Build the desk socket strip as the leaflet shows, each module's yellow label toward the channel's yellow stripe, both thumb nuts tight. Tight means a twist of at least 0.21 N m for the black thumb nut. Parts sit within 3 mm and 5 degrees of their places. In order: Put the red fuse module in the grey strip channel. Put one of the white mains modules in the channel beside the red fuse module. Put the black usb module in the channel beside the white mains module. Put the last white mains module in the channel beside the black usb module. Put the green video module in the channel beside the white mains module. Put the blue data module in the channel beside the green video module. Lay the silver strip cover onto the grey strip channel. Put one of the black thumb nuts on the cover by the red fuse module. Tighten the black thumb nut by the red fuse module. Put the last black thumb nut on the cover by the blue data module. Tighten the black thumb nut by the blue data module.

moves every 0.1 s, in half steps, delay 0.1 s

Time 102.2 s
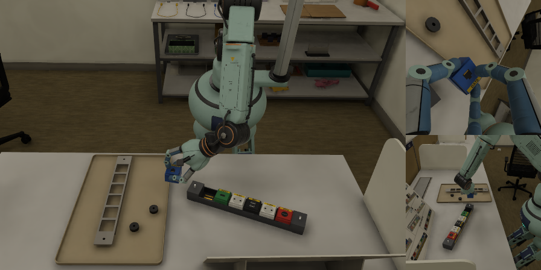C538 R483683444432570521484458589033t500470647i510505641m474519646e528567479

R599512478504518499500
R579516481504514499500
R551522488m510482494
R529524493
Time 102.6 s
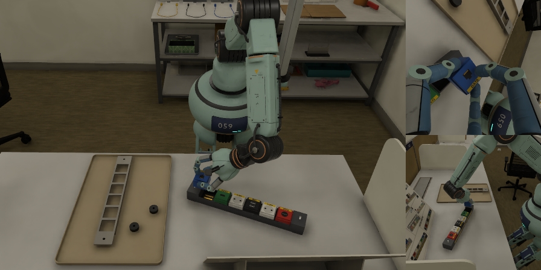C538 R506685439435569532497455589033t500470647i510505641m474519646e539575472

R511514499500502500500
R504504501
hold
hold
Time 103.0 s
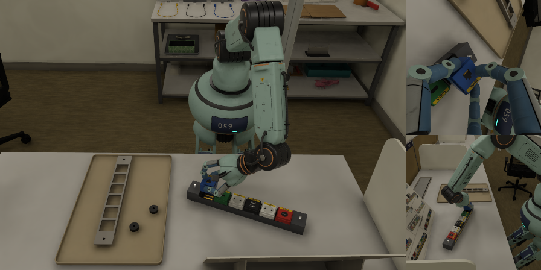C538 R508688439436569533498455589033t500470647i510505641m474518647e540577471

R500502500
R500506500498500500500
R500508498497500497500
R500510498497502497500
R500512500496502499500
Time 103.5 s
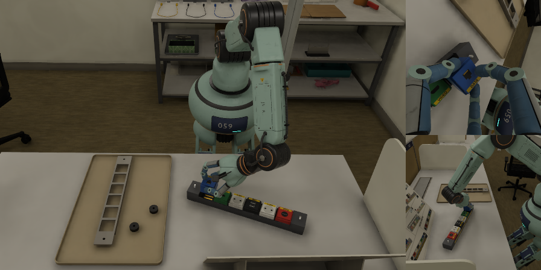C538 R508689438436570532497456590033t500470647i510505641m474518647e540577471

R500512500496502499500
R500510500497500497500
R498510500
R498510500
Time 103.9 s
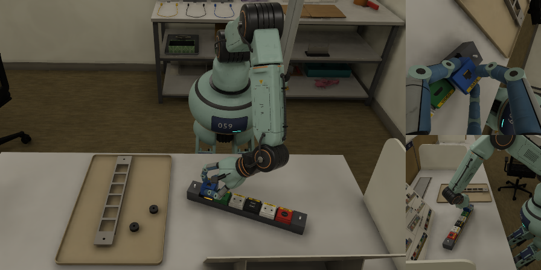C538 R508691438438572531498458591033t500470647i510505641m474518647e540578471

R498510500
R496508501
R496504501
R497502497498500501500
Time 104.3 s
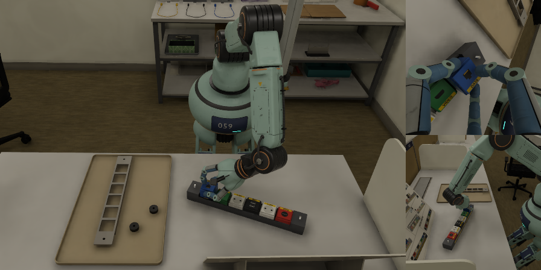C538 R508693438438572531497459591033t500470647i510505641m474518647e539579470

R497502497
R500504500493500502500
R501504504489500503500
R503504505486500505500
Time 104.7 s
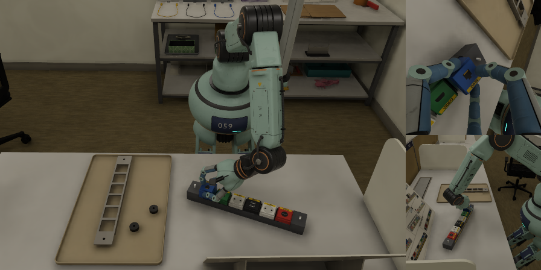C538 R507694438437572528498462593033t500470647i510505641m474518647e540578471

R503506503489500503500
R502508500495500503500
R500508500t501514495m510482495
R500510500
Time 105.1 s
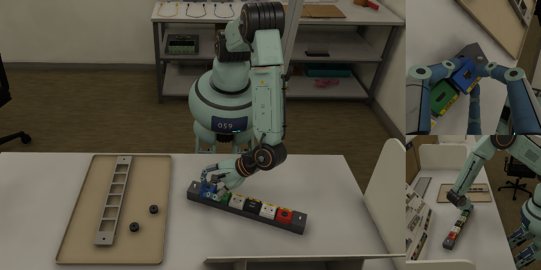C538 R508695439435572524499468595033t500470647i510505641m474518647e540578471

R500510500499500498500
R500512500
R500512500
R500512500499500498500
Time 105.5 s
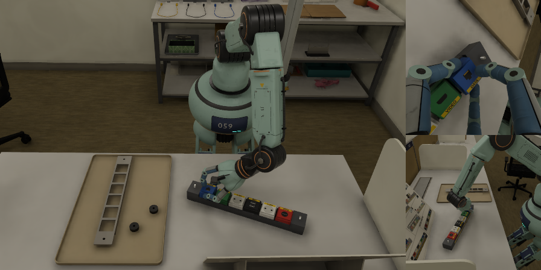C538 R508697439436573524499468595033t500471647i510505641m472518647e540579470

R500508500
R500504500
hold
hold
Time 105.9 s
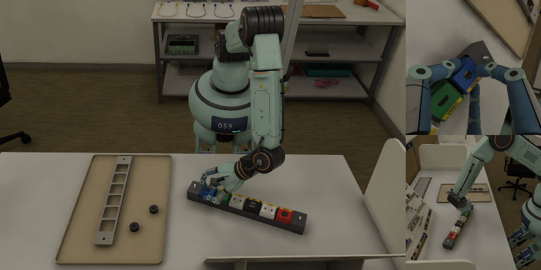C538 R508699439436574523499468595033t500470647i510505641m473519647e540579470

R500500500
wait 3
R500500500
hold
hold
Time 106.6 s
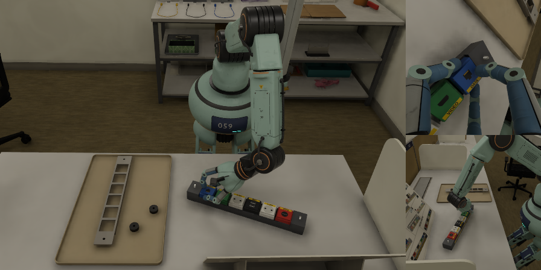C538 R508699439436574523499468595033t500470647i510505641m473519647e540579470

hold
Rt500510497m509488496
Rt500503499m502496499
Rt500499500i501501500m499501500
Rt500497500i503502500m497501500
Rt500495500i507504501m496502500
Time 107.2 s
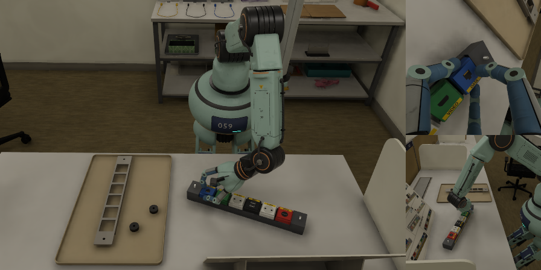C538 R508699439436574523499469595037t500468647i511506641m471520647e540579470

Rt500488499i519511504m490503499
Rt500492499i519511504m493502499
Rt500496500i516509504m498499500
Rt500501500i509505502m501498500
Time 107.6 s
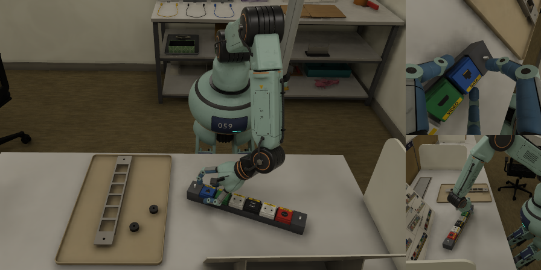C538 R508699439436574523499469595061t500459646i528516645m464522647e540579470

hold
R500496500
R498480500i501501500
R492460500500504498500
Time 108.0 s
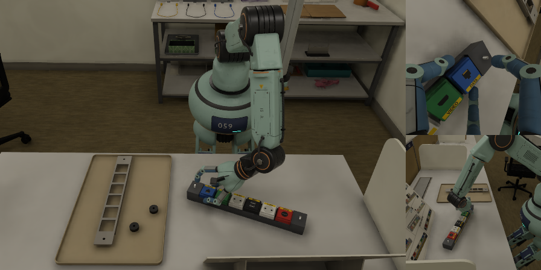C538 R508698439436574523498469595063t500460646i534519646m465520647e540579470

R471440501498520493500
R445430498493536486500
R418444497489550481500
R403464498485558480500t500493500i507504500m494503500
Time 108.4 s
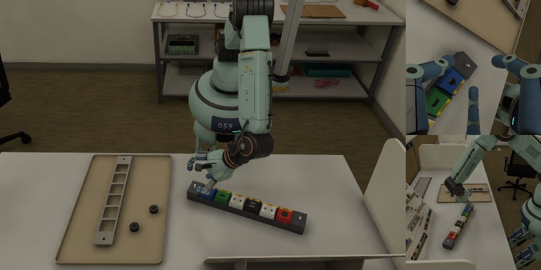C538 R500686439447579531514472595064t500460646i534520646m465520647e534571475

R399482499483562479500t500488500i511506500m490506500
R405494500480562482500m491505500
R407500501477562486500
R411502502474562487500
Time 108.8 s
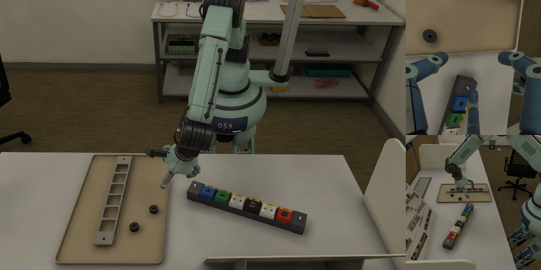C538 R480683439476590537553480582085t500449646i544525646m457525647e516569478

R413502502474562489500
R413502502473560493500
R410504504472560497500
R408508503471562501500
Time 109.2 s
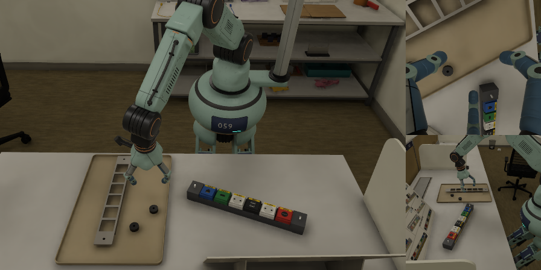C538 R459684439500598522587489548087t500448646i545526646m455526647e497571483

R408516503472560503500
R413526502476554506500
R431540503482544508500
R454548503486534507500
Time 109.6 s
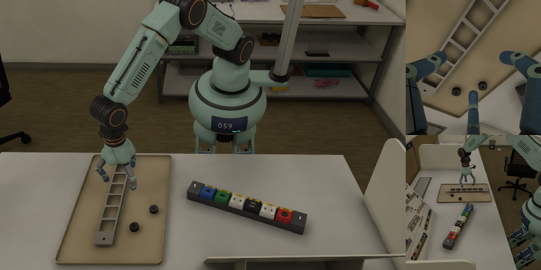C538 R441689439502600504599498510087t500448646i545526646m455526647e487574486

R475542500491518504500
R492532500496506501500
R498518500
hold
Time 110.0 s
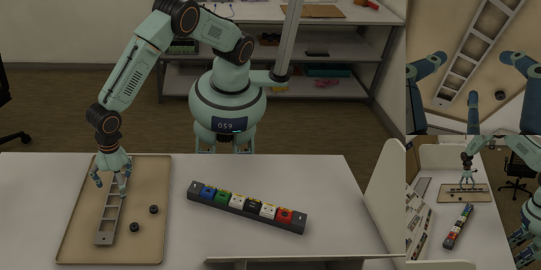C538 R437697439501600500600499501087t500448646i545526646m455526647e484578486

R502500500500500502500
R502500500
hold
R500504500
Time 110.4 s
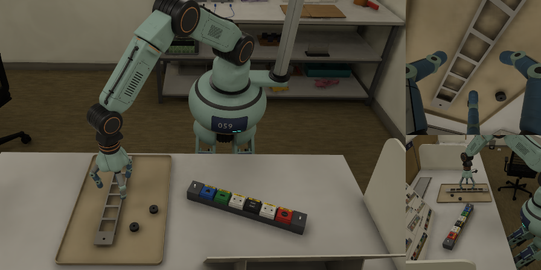C538 R437696439500600500600500501087t500448646i545526646m455526647e484578486

R500518500
R500532498
R500538498
R500536498t500507500i494496500m506496500
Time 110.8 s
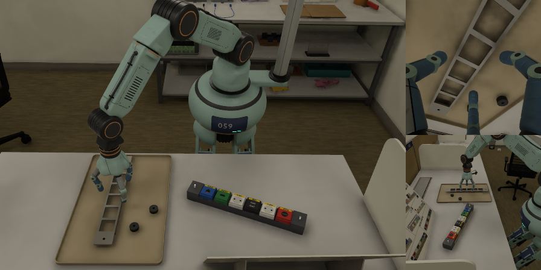C538 R437701439500600500600500501087t500448646i545526646m455526647e483580485

R500528500t500512500i489494500m510494500
R500520500t500512500i489494500m510494500
R500510500t500502500i498499500m502499500
Rt500504499i495496499m505496499
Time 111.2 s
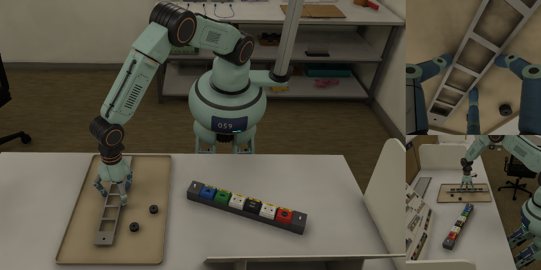C538 R437706438500600500600500502069t500457647i536522647m464522647e482584483

Rt500509498i491493498m510493497
Rt500512498i488491497m512491497
R500496500t500514498i488490497m512490497
R502476499t500515497i491490497m508490497
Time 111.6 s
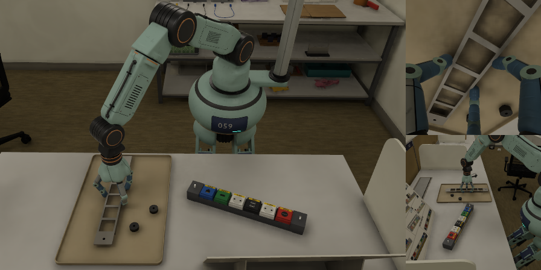C538 R437706438500600500600500501061t500457646i530520646m470520646e482584483

R511454499500498500500t500514497i494490498m506490498
R536432497500488500500i496490498m505490498
R567426495500478500500
R597442492500468500500i491492497m509492497
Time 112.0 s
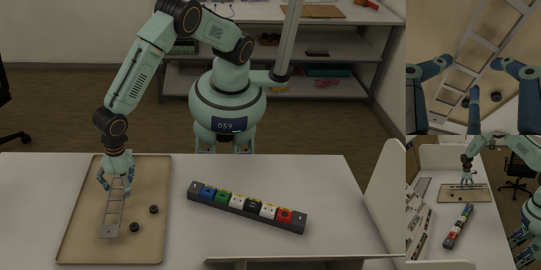C538 R443696438500600500600500507060t500457647i530519646m470520646e485577485

R616468491500462498500
R625488489502456499500
R627496487502454500500
R629498488500452500500i495491498m505492498
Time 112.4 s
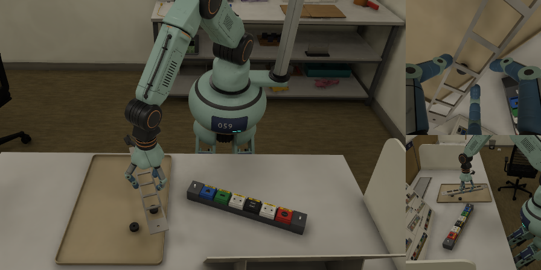C538 R471690436499600500591501540057t500457647i527520645m473520645e503564486

R627498489500452498500
R627500489500452498500
R629500490500450498500
R627500489500452498500
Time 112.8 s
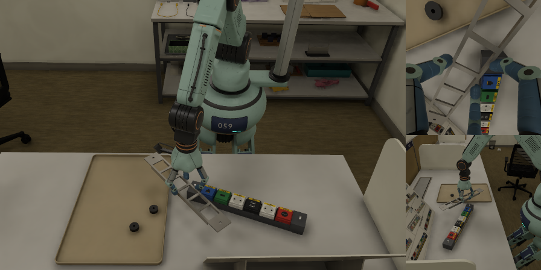C538 R499690433499600500571500571057t500457647i527520645m473520645e516560486

R629500490500454498500i496490498m504491498
R622500490500460498500
R617504489500464498500
R600510491500472498500
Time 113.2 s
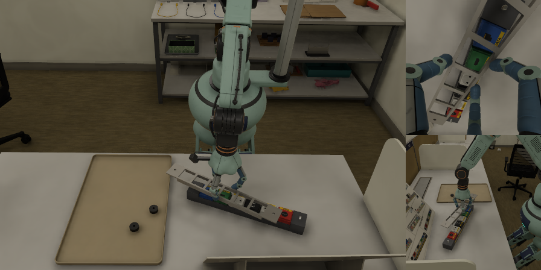C538 R526690431499600500545500589057t500457647i527520645m473520645e529560485

R578514493499482498500i493492497m506492497
R553520495498490500500
R530522497500496500500
R511512499500498498500
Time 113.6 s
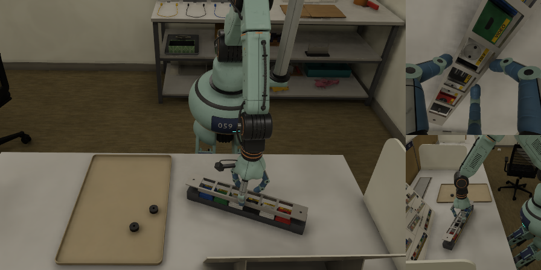C538 R538694431499600500536500593057t500457647i527520645m474520645e534562483

hold
hold
R500500502498500500500
R498504501496500501500
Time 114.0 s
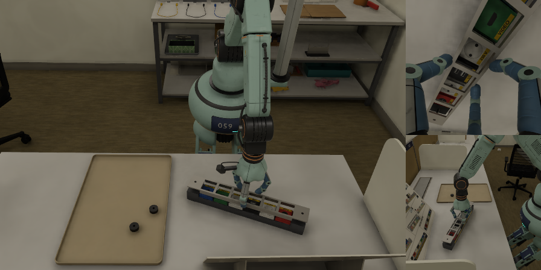C538 R539695430500600500535500593056t500457647i526520645m474520645e534563482

R497508503494500500500
R498510501496500501500
R500510502
R500510500
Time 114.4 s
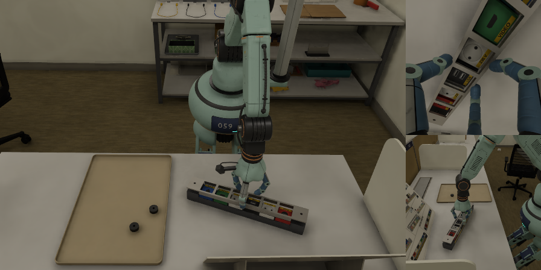C538 R538697431500600497535503593056t500457647i526520645m474520645e534563482

R500510500i495492498m505492498
R500512500
R500512502
R500498500
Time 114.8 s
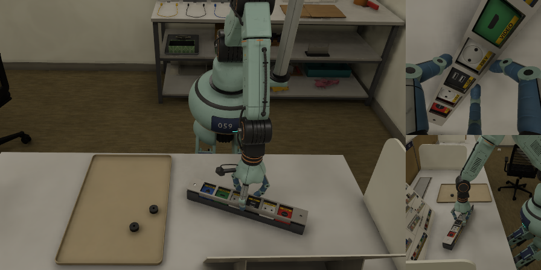C538 R538699431500600497535503593055t500457647i525520644m474520644e535564481

hold
Ri497491498
hold
R500498500
hold
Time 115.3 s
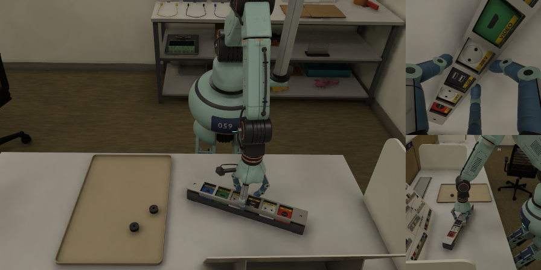C538 R538698431500600497535503593055t500457647i525520645m475520644e535564481

Rm503491498
R500500502498500500500
R500500500496500501500
R498500500496502501500i498490499m503491499
R498502501496502499500
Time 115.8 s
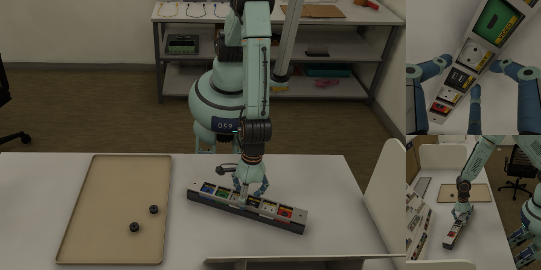C538 R538698431499600496536504593055t500457647i525520645m475520644e535563481

R500504502i495492498m504492498
R500506500
R500508500
R500508500
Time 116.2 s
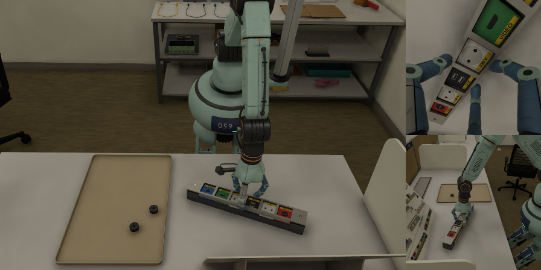C538 R538699431500600494536506593055t500457647i525520645m475520645e534564481

R500506500
hold
hold
Ri495494498m505494498
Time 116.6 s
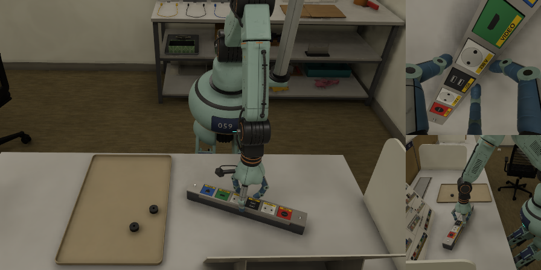C538 R538701431500600494536506593055t500457647i525520645m475520645e534564480

Rt500507499i498496499m502496499
Rt500499500i501500500m499500500
Rt500497500i502501500m498501500
Rt500496500i504502500m496502500
Rt500491500i514506501m486506501
Ri515505501m484505501
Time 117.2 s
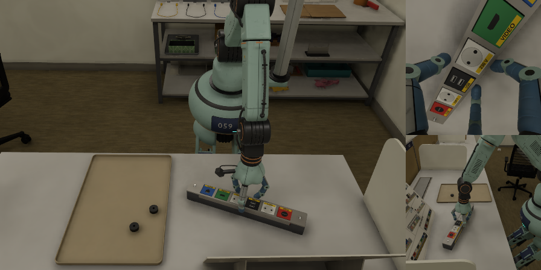C538 R538700431500600494536506593067t500451647i530523645m470523645e534564481

R500500500500498500500t500499500i512502501m488502501
hold
R496488499
R490470498
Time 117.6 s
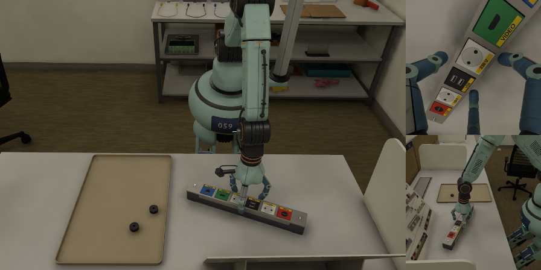C538 R538700431500600494535506593082t500450647i542525646m458525646e534564481

R465460491500504500500
R432462483500510500500
R406474474502518500500
R392488470504522501500t500501500i499499501m501499501
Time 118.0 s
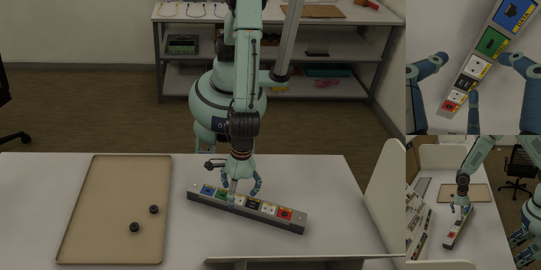C538 R528692428500600494540506591082t500450647i542525646m458525646e530561484

R384498468504526501500t500512500i490493501m510493501
R382502468502528500500
R380506469502530500500t500512500i489494500m510494500
R384506470502530500500t500509500i493496500m508496500
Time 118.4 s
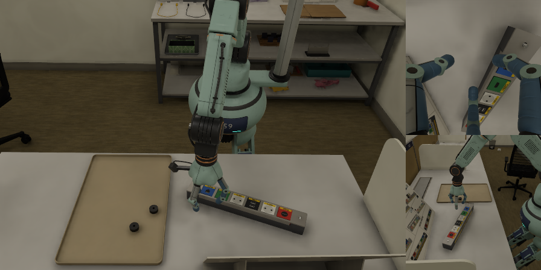C538 R503692421499600497558503582062t500461647i534519647m466519647e519565481

R384506470502530500500t500505499i494497498m506497498
R384504468502530500500t500505500i495497500m505497500
R386506469502528499500t500504499i495497499m504497499
R390508472502526499500t500507498i491495497m509495497
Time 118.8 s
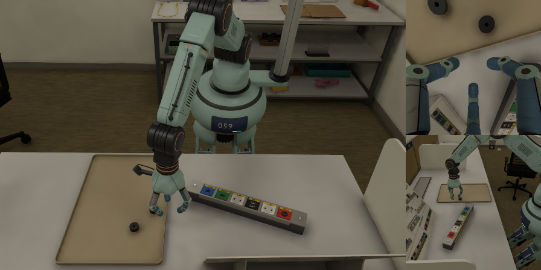C538 R474693413500600499576500564045t500469646i526515646m474515646e503577476

R403512475500520500500t500502499i497498499m503498499
R419516479500516502500t500505499i494497498m506497498
R444522486500510502500t500500501i500500501m500500501
R467524492t500498502i504502502m496502502
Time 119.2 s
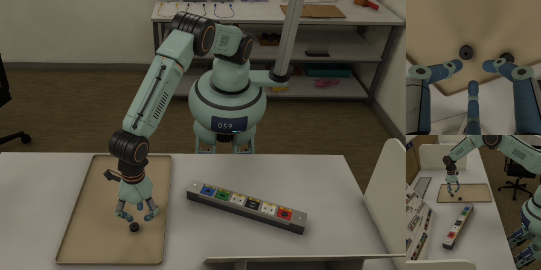C538 R458696409500600500583500555033t500474645i520512644m479512644e495587473

R485518496
R495508497
hold
hold
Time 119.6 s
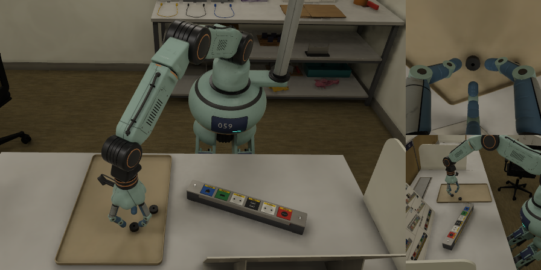C538 R455699408500600500584500554041t500471647i525514647m475514647e492592472

R500502500
R500518500
R500534498500502500500t500506500i496498500m504498500
R500534498
R500528500t500506500i495498500m505498500
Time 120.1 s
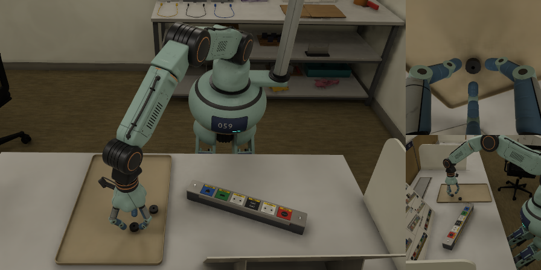C538 R455704408500600500584500554037t500474647i523513647m476513647e492595471

R500514500t500506500i495497500m505498500
Rt500506500i496497500m504498500
Rt500506500i496497500m504497500
Rt500502500i498499500m504497500
